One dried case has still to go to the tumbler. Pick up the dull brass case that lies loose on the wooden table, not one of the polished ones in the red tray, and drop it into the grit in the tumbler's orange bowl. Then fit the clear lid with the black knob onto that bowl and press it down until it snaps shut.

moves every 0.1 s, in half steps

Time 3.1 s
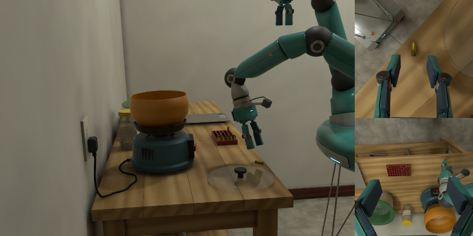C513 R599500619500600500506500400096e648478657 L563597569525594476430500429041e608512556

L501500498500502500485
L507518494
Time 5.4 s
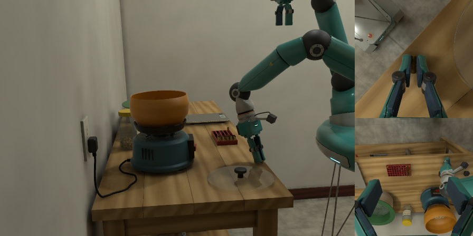C513 R599500619500600500506500400096e648478657 L565607566524594476429500430008e606515553

L491428501498506499500
L486430503497512497500
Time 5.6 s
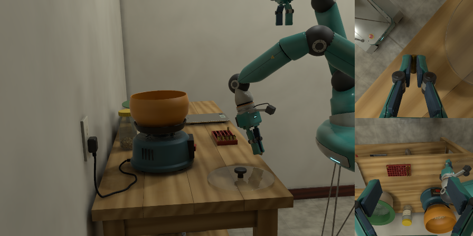C513 R599500619500600500506500400096e648478657 L564600566523594475427500432008e608512553

L480436503494522493500
L476444501490532492500
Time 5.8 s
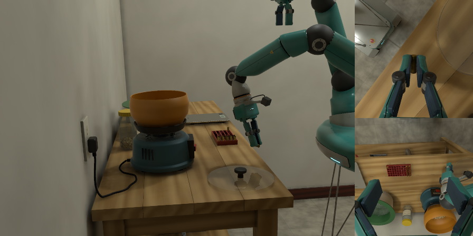C513 R599500619500600500506500400096e648478657 L562594566523593470421500439008e609511555

L474450501490536494500
L471452502489536496500
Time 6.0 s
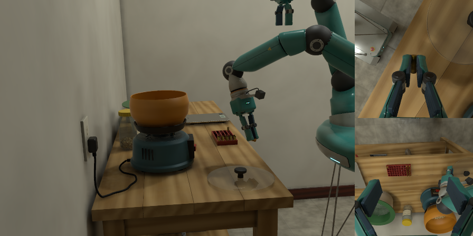C513 R599500619500600500506500400096e648478657 L559588566521591464413500450008e608511558

L470452501489536496500
L467454502489536496500
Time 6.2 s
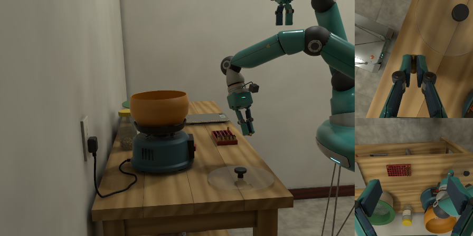C513 R599500619500600500506500400096e648478657 L555583567517589458407500462008e608512561

L467454502489536496500
L469454503488536498500
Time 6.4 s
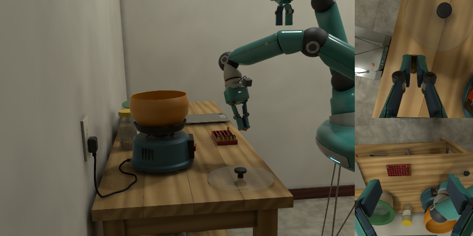C513 R599500619500600500506500400096e648478657 L552579567513587452403500475008e608513563

L469452503488536498500
L467452502488536498500
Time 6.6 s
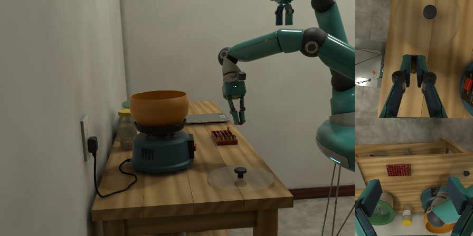C513 R599500619500600500506500400096e648478657 L549575567508585448401500485008e608514566

L467452502489536500500
L467452502489536502500
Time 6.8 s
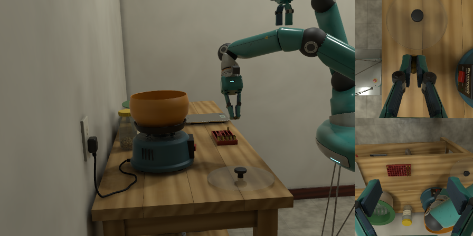C513 R599500619500600500506500400096e648478657 L545569567500583444400500501008e609514568

L469450503489536502500
L467452502489536502500
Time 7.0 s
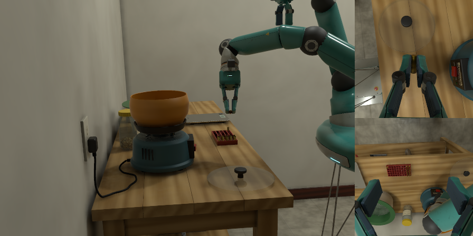C513 R599500619500600500506500400096e648478657 L541564568491580441401500514008e610512569

L467452502489536502500
L467452502488536504500
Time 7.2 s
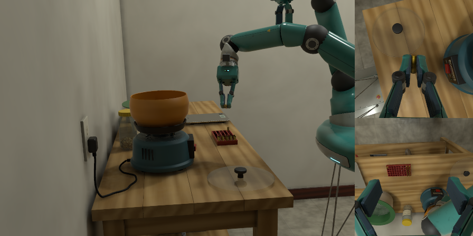C513 R599500619500600500506500400096e648478657 L537559568483577439404501528008e611511570

L466452504490536505500
L466452504490536505500
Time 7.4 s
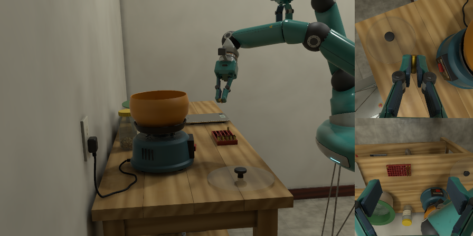C513 R599500619500600500506500400096e648478657 L535556568476575439407500537008e612509570

L466454504489536506500
L464456505491536507500
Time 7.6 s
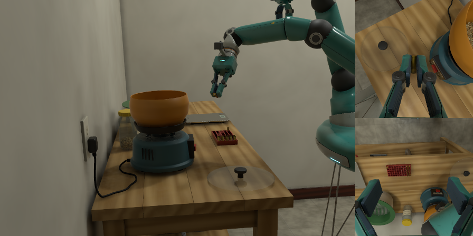C513 R599500619500600500506500400096e648478657 L530550569464572440414500552008e613507569

L461458506491536507500
L457458505491536507500
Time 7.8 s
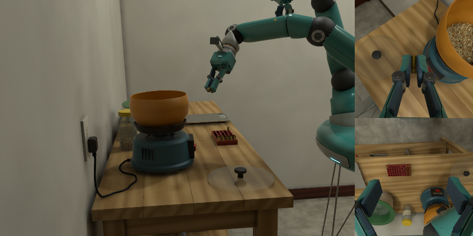C513 R599500619500600500506500400096e648478657 L525546569455569443422500563008e615505568

L457462505493536508500
L455466506492536510500
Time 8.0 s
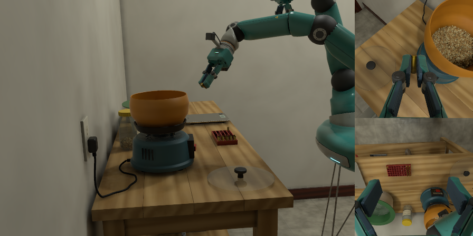C513 R599500619500600500506500400096e648478657 L521542570446566448431500572008e616504567

L452468507492536510500
L450472509494536510500
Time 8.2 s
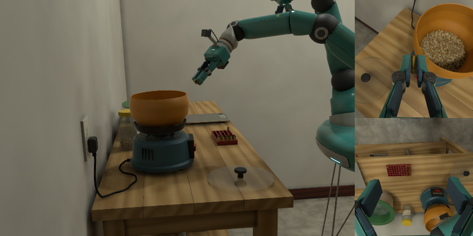C513 R599500619500600500506500400096e648478657 L517540571439563452439501579008e616503565

L447476510494536510500
L447480510494536510500
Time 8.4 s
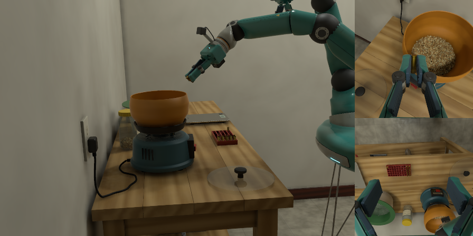C513 R599500619500600500506500400096e648478657 L509537572429559461452501588008e616503563

L447484510496536511500
L445486509498536512500
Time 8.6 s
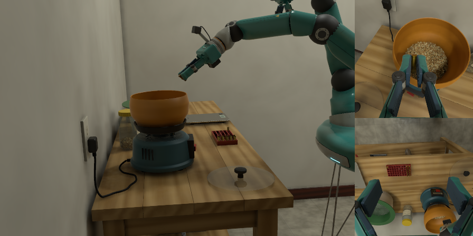C513 R599500619500600500506500400096e648478657 L504536573422556470464500593008e615504562

L445490509498538512500
L446496512498538512500
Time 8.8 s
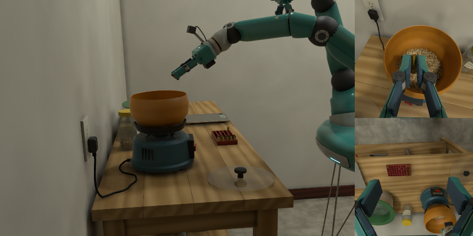C513 R599500619500600500506500400096e648478657 L498535574417552481478500597008e613505560

L449506510500534511500
L451520509500528511500
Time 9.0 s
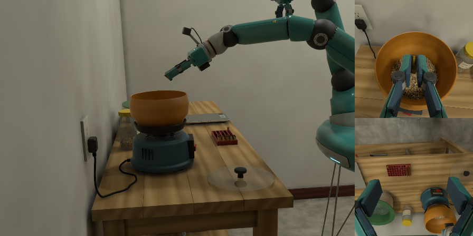C513 R599500619500600500506500400096e648478657 L492536575413549491489500599008e611507558

L461544506500518506500
L475562503
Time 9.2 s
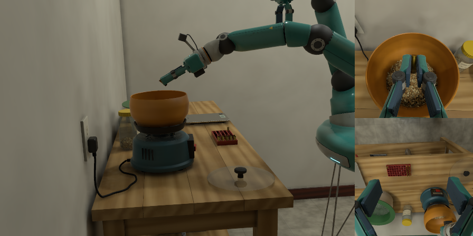C513 R599500619500600500506500400096e648478657 L488542576412547495495500600008e609511557

L489562502
L499550502500500500532
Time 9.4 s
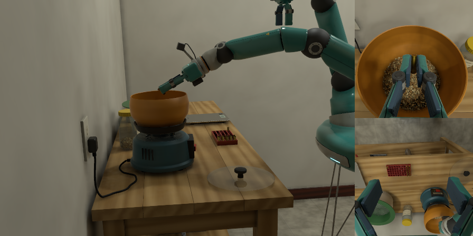C513 R599500619500600500506500400096e648478657 L487549576412547495495500600008e607514557

L502526501
L503510499
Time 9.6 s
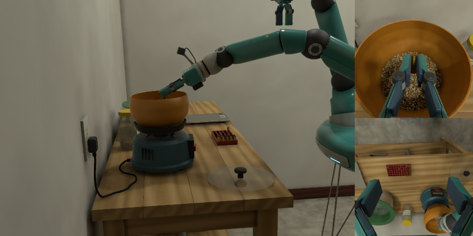C513 R599500619500600500506500400096e648478657 L487551576412547495495500600010e606514556

hold
hold
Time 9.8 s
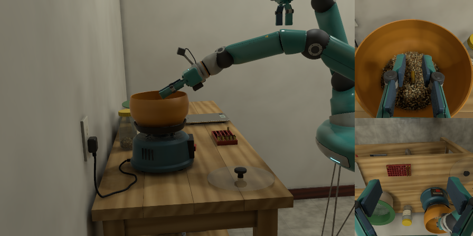C513 R599500619500600500506500400096e648478657 L487551576412547495495500600033e606514556

hold
hold
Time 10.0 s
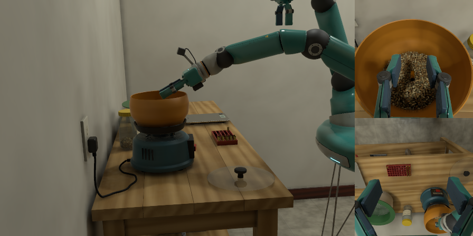C513 R599500619500600500506500400096e648478657 L487551576412547495495500600040e606514556

hold
hold
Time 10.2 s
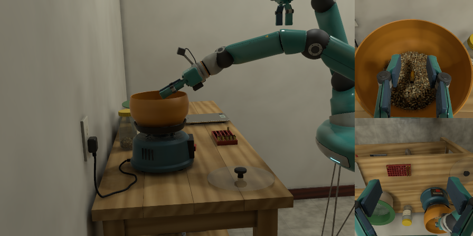C513 R599500619500600500506500400096e648478657 L487551576412547495495500600040e606514556

hold
hold
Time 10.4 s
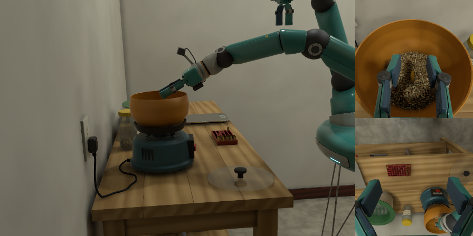C513 R599500619500600500506500400096e648478657 L487551576412547495495500600040e606514556

hold
hold
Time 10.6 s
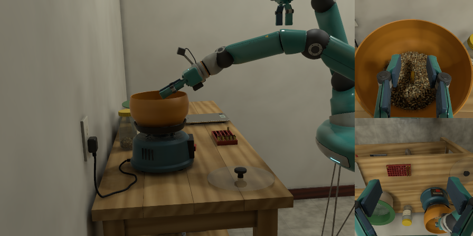C513 R599500619500600500506500400096e648478657 L487551576412547495495500600040e606514556

hold
hold
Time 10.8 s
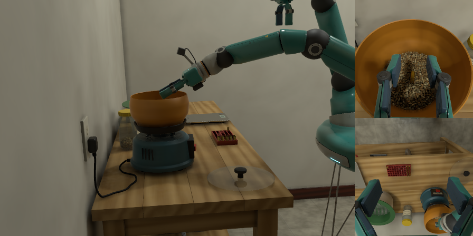C513 R599500619500600500506500400096e648478657 L487551576412547495495500600040e606514556

L505470498
L510442495
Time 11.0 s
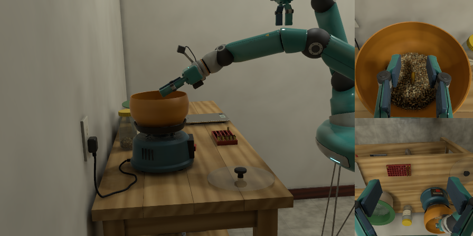C513 R599500619500600500506500400096e648478657 L488550576412547495495500600040e607514556

L525420486502498501500
L542420475500496500507
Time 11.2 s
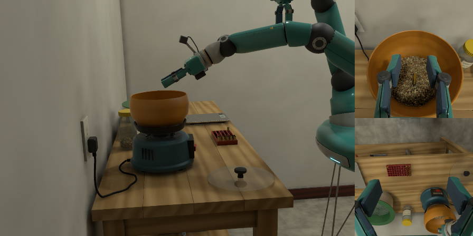C513 R599500619500600500506500400096e648478657 L491539574412547495494500600040e609510555

L563444458499486502500
L579480445499478502514
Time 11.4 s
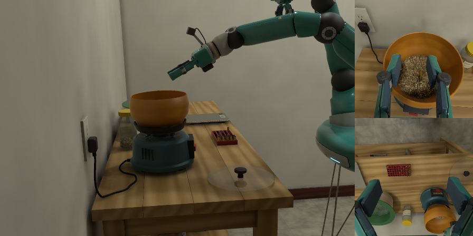C513 R599500619500600500506500400096e648478657 L496535570412547491490500599040e615503552

L586508439500472500500
L586522439500472500514
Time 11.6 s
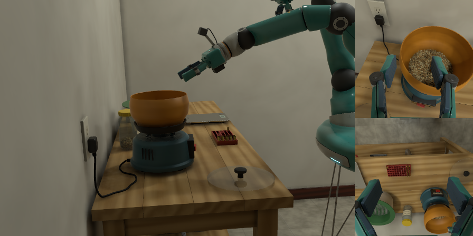C513 R599500619500600500506500400096e648478657 L507536562413546480478500598056e621496548

L582536442500472500500
L579548445500470500507
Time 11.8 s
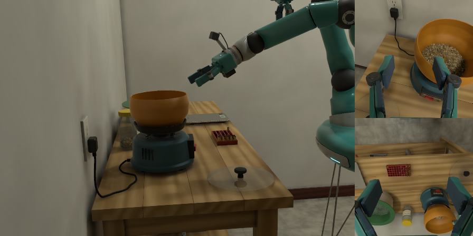C513 R599500619500600500506500400096e648478657 L516541556416546472469500595062e626492545

L575560450500470500500
L569568454500470500508
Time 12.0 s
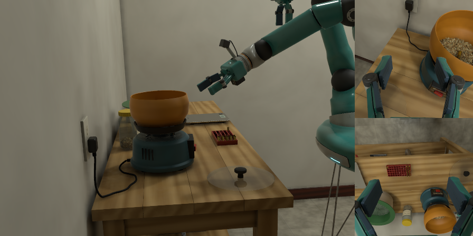C513 R599500619500600500506500400096e648478657 L523547551419545463459500591068e629491543

L561580459500472500500
L554586465498472499508
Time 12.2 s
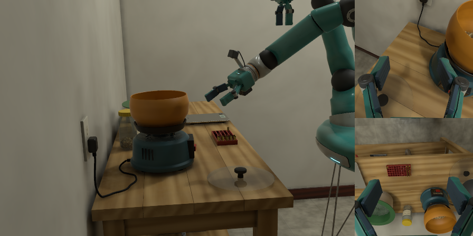C513 R599500619500600500506500400096e648478657 L530556547423545456450499587075e629491543

L550592470498470499500
L549592474500470500508
